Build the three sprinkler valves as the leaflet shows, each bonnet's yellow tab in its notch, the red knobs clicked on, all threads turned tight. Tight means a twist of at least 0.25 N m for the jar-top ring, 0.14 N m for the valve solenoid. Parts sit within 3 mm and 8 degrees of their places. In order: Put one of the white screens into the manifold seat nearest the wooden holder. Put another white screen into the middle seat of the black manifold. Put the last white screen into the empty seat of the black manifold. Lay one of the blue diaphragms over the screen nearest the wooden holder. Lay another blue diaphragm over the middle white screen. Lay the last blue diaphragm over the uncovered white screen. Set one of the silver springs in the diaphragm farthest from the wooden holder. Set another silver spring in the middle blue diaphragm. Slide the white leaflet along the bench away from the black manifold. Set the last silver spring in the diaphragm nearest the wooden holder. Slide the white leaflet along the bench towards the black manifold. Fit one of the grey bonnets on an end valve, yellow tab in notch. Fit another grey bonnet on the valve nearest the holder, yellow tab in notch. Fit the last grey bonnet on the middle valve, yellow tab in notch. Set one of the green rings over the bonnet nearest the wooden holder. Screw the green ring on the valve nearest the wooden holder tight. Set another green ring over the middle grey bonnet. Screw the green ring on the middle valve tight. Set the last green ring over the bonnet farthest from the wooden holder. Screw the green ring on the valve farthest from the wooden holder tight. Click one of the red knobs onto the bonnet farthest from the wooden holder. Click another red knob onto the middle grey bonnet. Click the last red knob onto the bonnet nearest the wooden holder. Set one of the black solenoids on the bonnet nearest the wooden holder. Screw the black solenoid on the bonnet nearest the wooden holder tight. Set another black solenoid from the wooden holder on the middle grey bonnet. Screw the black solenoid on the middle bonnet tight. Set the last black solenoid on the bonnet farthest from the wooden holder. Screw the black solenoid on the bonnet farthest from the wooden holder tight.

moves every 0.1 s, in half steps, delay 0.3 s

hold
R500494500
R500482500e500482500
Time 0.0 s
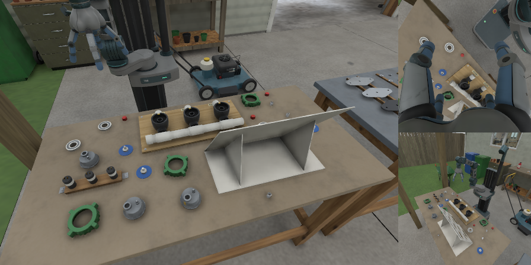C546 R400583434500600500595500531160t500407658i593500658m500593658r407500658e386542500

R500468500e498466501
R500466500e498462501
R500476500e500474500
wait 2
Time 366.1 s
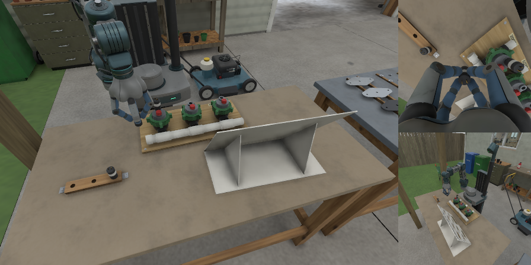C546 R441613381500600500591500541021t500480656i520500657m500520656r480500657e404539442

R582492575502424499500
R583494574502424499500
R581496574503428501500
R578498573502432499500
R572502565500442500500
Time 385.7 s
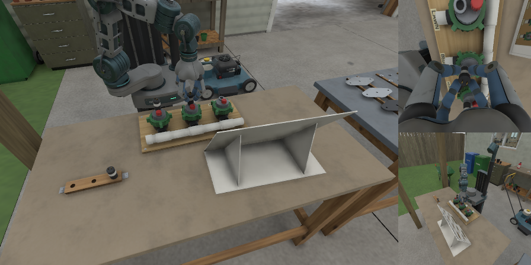C546 R485622421500600500452500412031t500475657i525500657m500525657r476500657e419538443

R500500500500390500500t500499501i501500500m500501500
R500500500500390500500r499500500e501500502
R500500500500392500500t500499500
R498500501500392500500
R500500500498392501500
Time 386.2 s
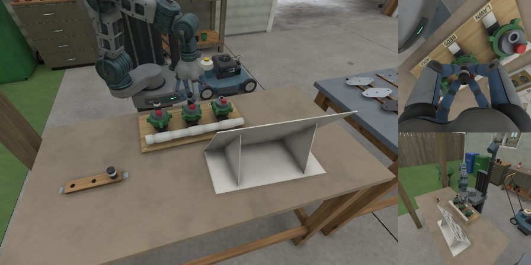C546 R485622421500600500549500413034t500473657i527500657m500527657r473500657e418537442

R500500500498392501500
R500498500500392500500
R500500500500390500500
R500500500498390501500
R500500500498392501500
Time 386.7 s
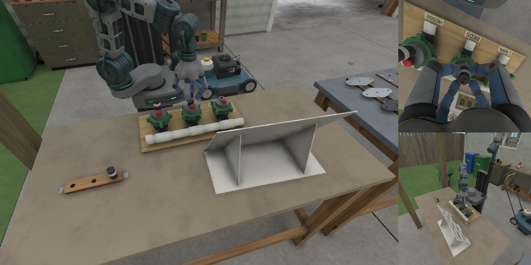C546 R485622421501600500600499496036t500472657i527500657m500527657r473500657e418536442

R500500500500392500500
R500500500500392500500
R500500500500392500500
R500500500498392501500
R500500500498396501500
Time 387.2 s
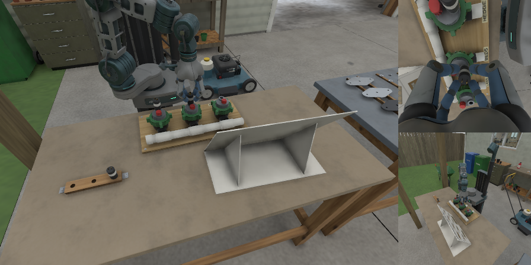C546 R485622421501600500556499583036t500472657i527500657m500527657r473500657e418536441

R500500500500404500500
R500498500500424500500
R500498500500444500500
R500500500500470500500
R500500500500490500500
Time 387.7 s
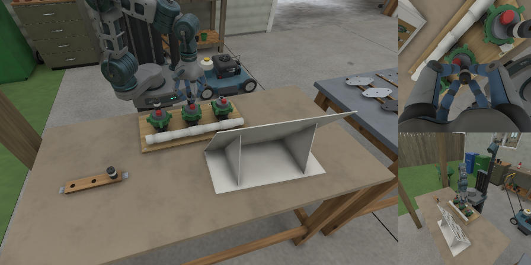C546 R485622421500600500463500593036t500472657i527500657m500527657r473500657e418535440

hold
hold
R500500500500502500500t500512500i488500500m500488500r511500500
R500500500500504500500
R500500500500506500500t500502499i498500499m500498499r502500499
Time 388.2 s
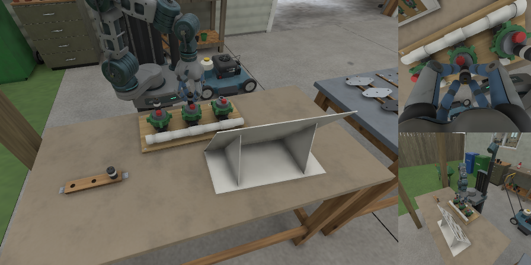C546 R485621421500600500440500580036t500472657i527500657m500527657r473500657e419535440

R500502500500510500500t500502497i493500496m500493496r505500497
R500502500500530500500t500507495i486500492m500486492r511500493
R500500500500556500500t500507497i488500494m500488494r511500495
R500500500500584500500t500506497i488500494m500488494r510500495e500504507
R500498500500604500500t500507496i486500493m500486493r512500494
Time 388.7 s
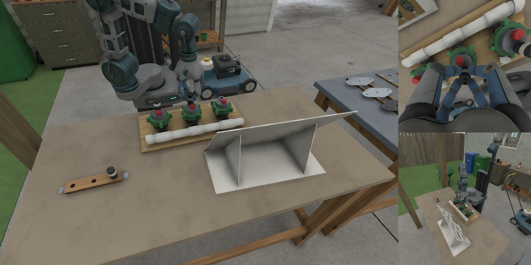C546 R485622421500600500446500584023t500479657i522500657m500521657r479500657e419535440

R501498502499612498500t500508496i484500492m500484492r513500493
R501498502500614500500t500509496r514500493
R501498502500614500500
R501498502500614500500
R501498502500614500500
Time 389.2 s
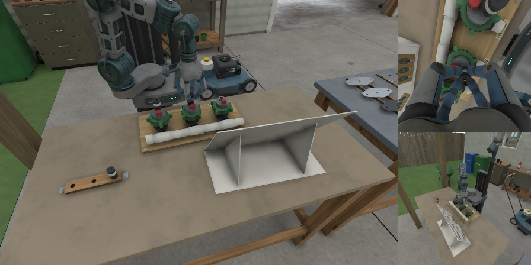C546 R485622421500600500529500596021t500480656i521500657m500520657r481500656e418536441

R501498502500614500500
R501498502500614500500
R501498502500612500500
R501498502500612500500e500506507
R503498501499614498500
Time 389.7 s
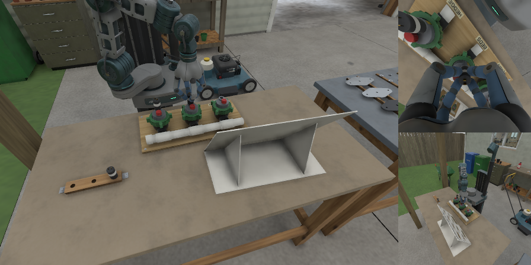C546 R484622420500600500598500520021t500480656i521500657m500520657r480500656e418536441

R503498501499614498500
R503498501502612499500
R503498501502604499500
R503498501499590498500
R503498501499568498500
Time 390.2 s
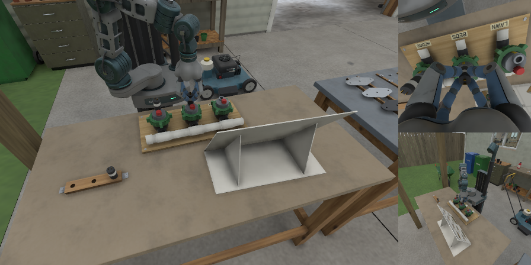C546 R484622421499600499566500425021t500480656i521500657m500520657r480500656e419537442

R503498501500548500500
R503498501500534500500
R503498501500526500500
R503498501499524498500
R503498501499522498500
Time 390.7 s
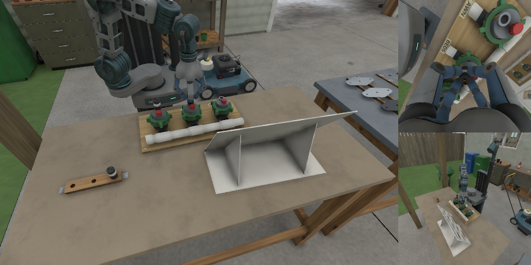C546 R484622421499600500504500400021t500480656i521500657m500520657r480500656e419537443

R503498501502522499500
R503498501502524499500
R503498501500524500500
R503498501500522500500e502504506
R502498499500522500500
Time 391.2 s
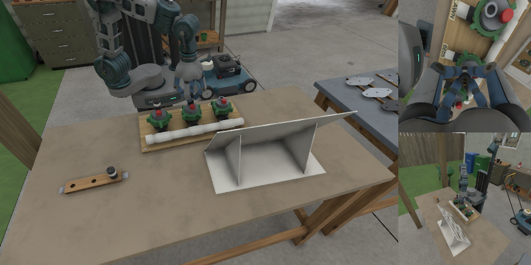C546 R484622421500600500481500402021t500480656i521500657m500520657r480500656e419537443

R502496499499524498500t500507497i484500492m500484492r515500493
R502498499500524500500t500506498i486500493m500486493r512500494
R503498501500524500500t500504498i488500494m500488494r510500495
R503498501500524500500t500506497i487500493m500486493r512500494
R502498499499524498500t500507497i485500492m500484492r514500493
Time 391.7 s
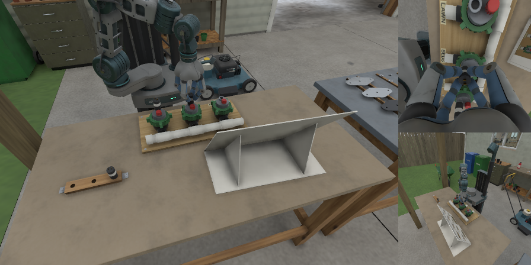C546 R484622421499600500460500408021t500480656i521500657m500520657r480500656e419538444

R502498499499524498500t500508497i484500492r515500493
R502496499500522500500r515500492
R502498499500518500500m500483491
R502498499500512500500
R502496499499510498500
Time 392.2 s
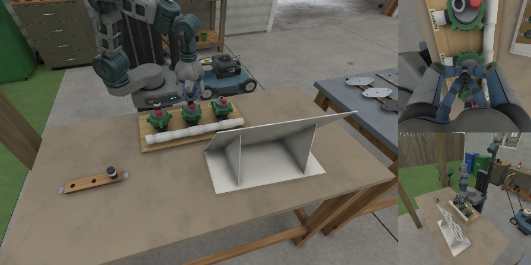C546 R484622421499600500441500419021t500480656i521500656m500521657r480500656e419538444

R500500500500500500500
hold
hold
hold
hold
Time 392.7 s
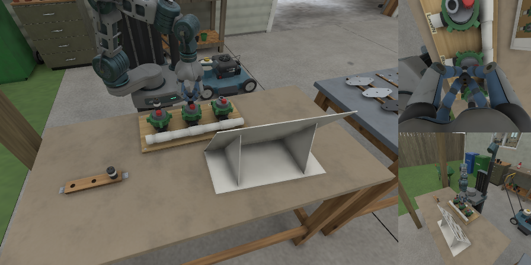C546 R484622421499600500436500423021t500480656i521500656m500521657r480500656e419538444

Rt500506497i486500493m500486493r513500494
R500498500t500503499i494500498m500494498r505500498
R500496500t500499500i501500500m500501500r499500500
R500494500t500497500i503500500m500503500r497500500
R500484500t500495500i504500500m500504500r496500500
R499470498t500491500i509500500m500509500r491500500
R494450494t500492501r492500501
R484434484500498500500
R463440460500490500500m500502500
